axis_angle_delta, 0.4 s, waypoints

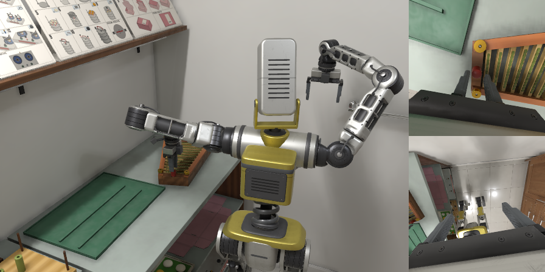R 376 -148 434, 0 0 -100, 0 -100 0, 110. L 213 471 91, 0 0 -100, 100 -1 0, 32. Base. Camera -1197 -139 960, 86 28 -42, 30 -95 -1

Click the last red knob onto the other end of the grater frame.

right position: 0.0 0.0 0.0
left position: 0.0 0.0 -1.6
